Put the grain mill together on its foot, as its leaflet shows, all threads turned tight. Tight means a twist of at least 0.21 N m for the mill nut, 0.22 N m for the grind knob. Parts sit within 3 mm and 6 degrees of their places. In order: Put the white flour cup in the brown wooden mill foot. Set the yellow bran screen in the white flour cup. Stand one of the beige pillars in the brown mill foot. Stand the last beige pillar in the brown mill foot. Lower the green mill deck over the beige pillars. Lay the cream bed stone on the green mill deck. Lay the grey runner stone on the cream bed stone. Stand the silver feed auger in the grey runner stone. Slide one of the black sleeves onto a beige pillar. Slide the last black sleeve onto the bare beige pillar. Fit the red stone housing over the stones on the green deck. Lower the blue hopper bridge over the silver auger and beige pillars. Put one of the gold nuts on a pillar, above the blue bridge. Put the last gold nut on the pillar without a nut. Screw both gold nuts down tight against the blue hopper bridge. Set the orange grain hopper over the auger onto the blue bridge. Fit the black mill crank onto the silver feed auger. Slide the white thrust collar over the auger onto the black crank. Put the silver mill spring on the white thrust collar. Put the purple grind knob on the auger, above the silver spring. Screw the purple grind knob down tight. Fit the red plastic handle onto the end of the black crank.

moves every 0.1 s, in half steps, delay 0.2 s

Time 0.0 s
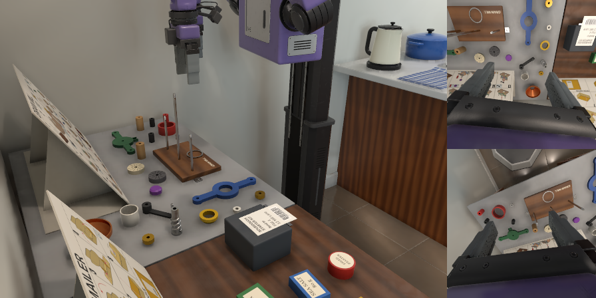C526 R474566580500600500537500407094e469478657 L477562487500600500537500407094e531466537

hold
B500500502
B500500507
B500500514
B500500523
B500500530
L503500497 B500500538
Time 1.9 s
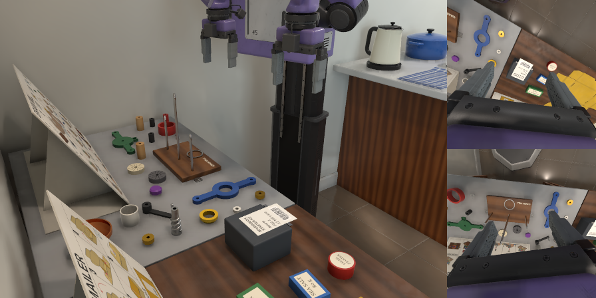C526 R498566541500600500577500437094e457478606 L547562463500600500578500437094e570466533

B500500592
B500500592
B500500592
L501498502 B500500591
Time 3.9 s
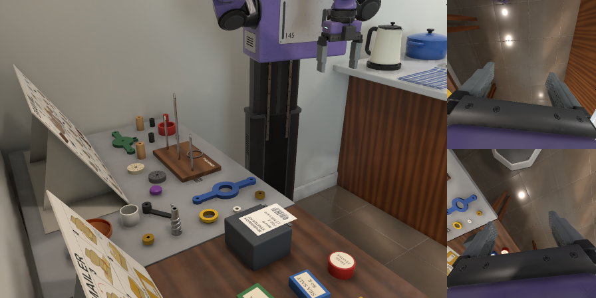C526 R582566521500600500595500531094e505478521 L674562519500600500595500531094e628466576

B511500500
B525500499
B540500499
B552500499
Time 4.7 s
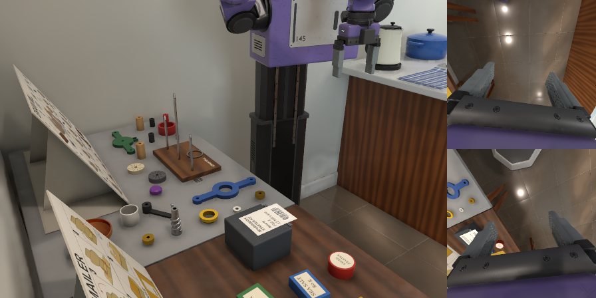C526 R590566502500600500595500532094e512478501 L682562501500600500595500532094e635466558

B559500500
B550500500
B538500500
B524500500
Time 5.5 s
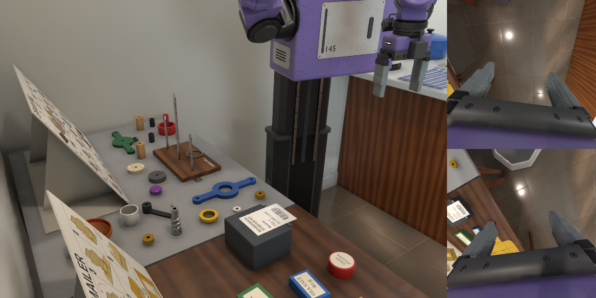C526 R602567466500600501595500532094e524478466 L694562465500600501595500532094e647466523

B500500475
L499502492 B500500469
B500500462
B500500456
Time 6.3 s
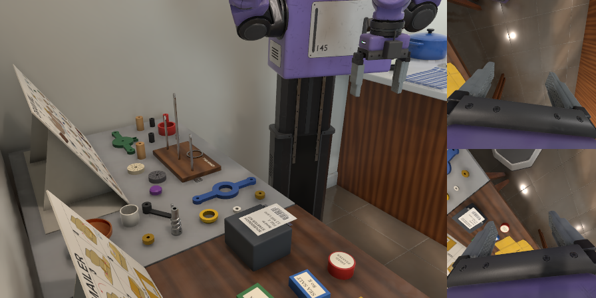C526 R588566465500600500599500517094e511478476 L678561450500600500599500517094e641466513

B500500429
B500500425
B500500421
L498498501 B500500418
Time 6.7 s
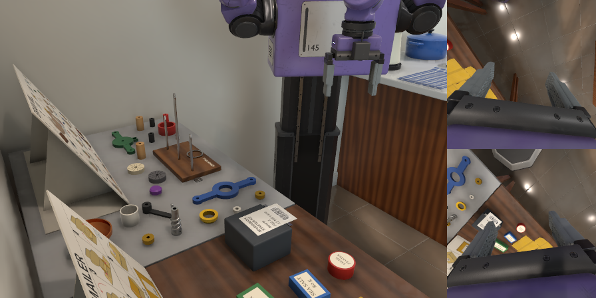C526 R571566464500600500600500499094e498478489 L658562433500600500600500499094e632466502

B500500415
B500500412
L498500501 B500500410
B500500409
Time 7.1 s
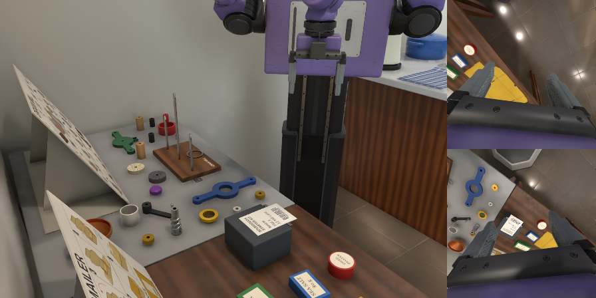C526 R551566468500600500597500476094e485478509 L628561418500600500597500477094e619466491

B500500408
B500500407
B500500406
B500500407
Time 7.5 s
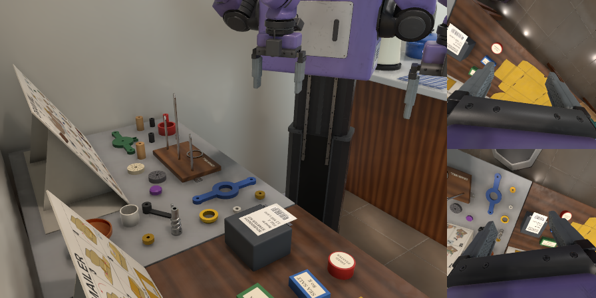C526 R530566477500600500588500453094e477478533 L592562409500600500588500453094e602466482

B500500408
B500500410
B500500412
B500500415
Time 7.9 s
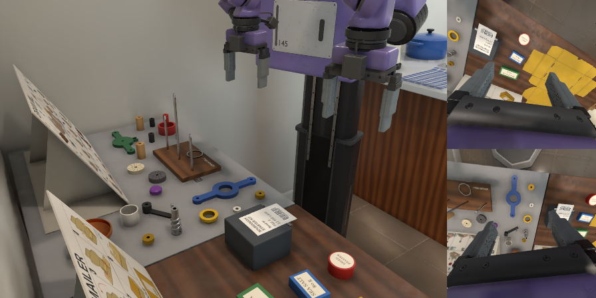C526 R512566492500600500573500432094e475478559 L555562410500600500573500432094e583466478

B500500418
B500500421
B500500425
L502500499 B500500430
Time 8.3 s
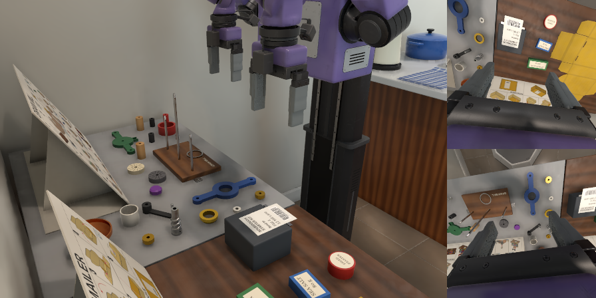C526 R499566509500600500555500416094e479478584 L521562420500600500555500417094e565466479

B500500435
B500500440
B500500445
L502500499 B500500451
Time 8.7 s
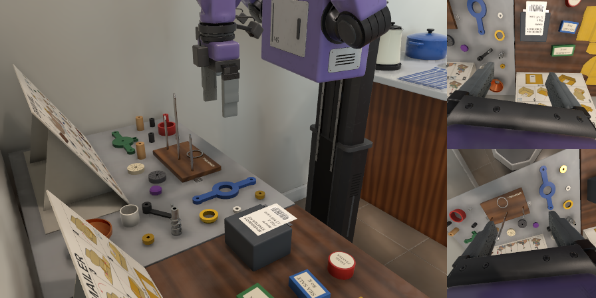C526 R492566525500600500537500407094e487478603 L496562433500600500537500407094e550466483

B500500457
B500500464
B500500470
R501500497 B500500477
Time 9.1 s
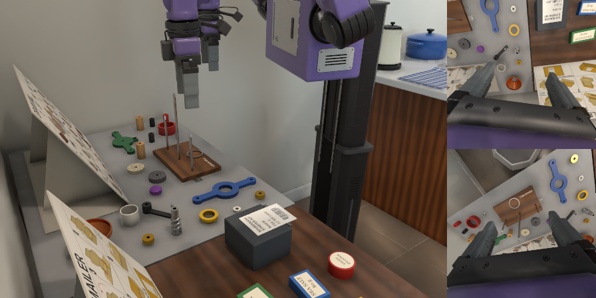C526 R489566538500600500524500403094e495478615 L480562446500600500524500403094e540466488

L501500497 B500500483
L503500497 B500500490
hold
hold
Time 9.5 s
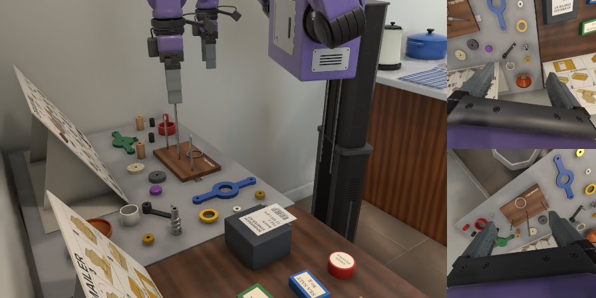C526 R488566544500600500517500401094e499478620 L472562453500600500517500401094e536466490

hold
hold
hold
hold
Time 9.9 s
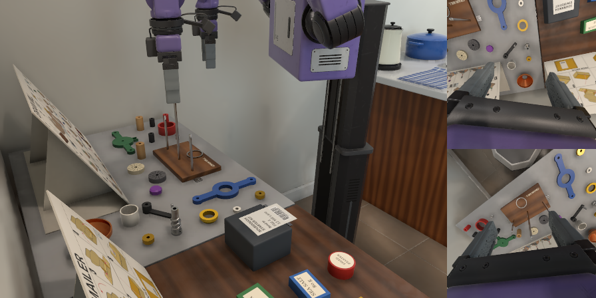C526 R488566544500600500516500401094e500478621 L472562453500600500516500401094e535466491

R497500499
R491500495497500503500
R482500488493500509500
R469500479485498515500
R456498469479496522500
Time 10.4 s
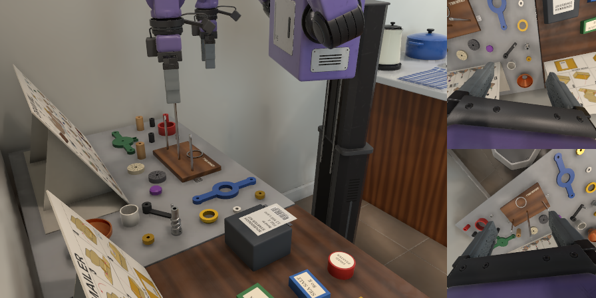C526 R487566544499600499516499401094e500478621 L472562453500600500516500401094e535466491

R445494458472494527500
R437488449466494532500e493510514
R432478438460492535500e491512519
R433468426453488538500
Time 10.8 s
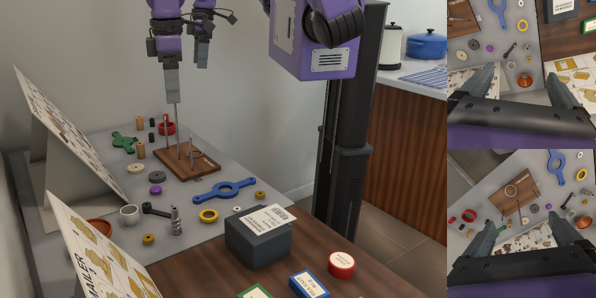C526 R480566539487598487519490402094e499479622 L472562453500600500516500401094e535466491

R438456418447482538500
R449444413440476539500
R467432408437468536500
R489422409435460532500e493518529
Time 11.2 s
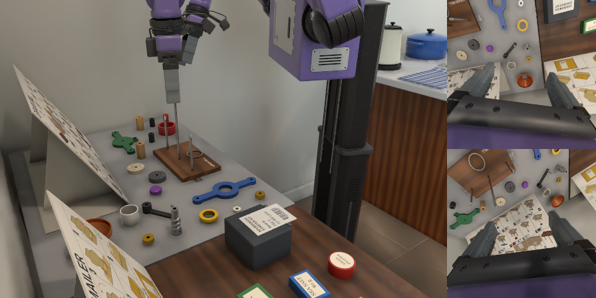C526 R469561527470587461530470409094e498481624 L472562453500600500516500401094e535466491

R515416413435452526500e493520529
R545414424437442521500e494518531
R577420441442432516500e493522534
R606432463451422512500e491526534
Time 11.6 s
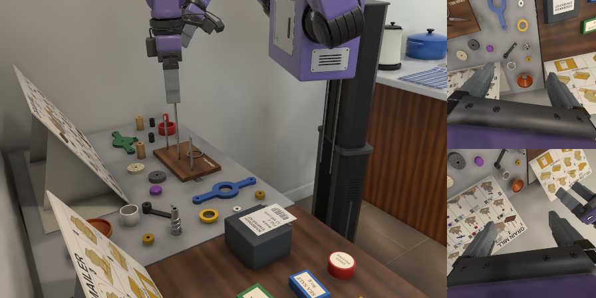C526 R467548512469561427555449434094e497484628 L472562453500600500516500401094e535466491

R629454490463414510500e491530534
R644480521477408508500e491530534
R652508554492404508500e493530534
R647538587508402508500e493528534
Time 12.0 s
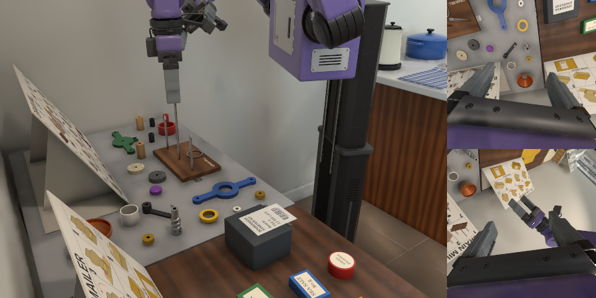C526 R484538506502537407578442478094e496487633 L472562453500600500516500401094e535466491

R633568617524404511500e495528533
R608592645539408516500e496528530
R578610667553414523500e497526528
R542620682564422531500e498524527
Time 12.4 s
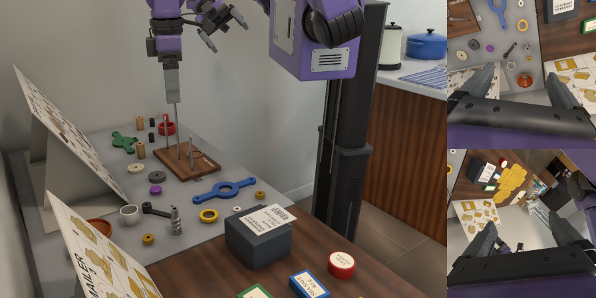C526 R507544519547542422581446520094e495491639 L472562453500600500516500401094e535466491

R504622692571430539500e498526525
R468618693574440546500e499522522
R436604689575450553500e501520517
R410586680576458559500e501518517
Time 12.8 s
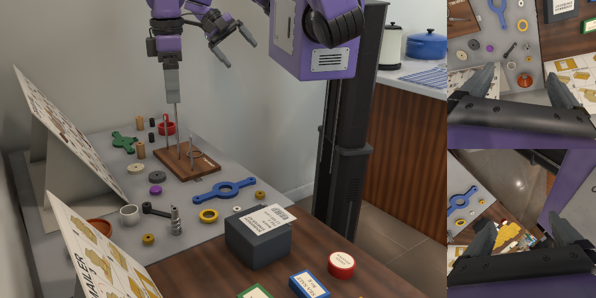C526 R514563549562571466578449537094e495496645 L472562453500600500516500401094e535466490

R391566667573466562500e501518517
R380544652567472565500e502516514
R376524632561476565500e501514513
R377506614554480564500e502512514
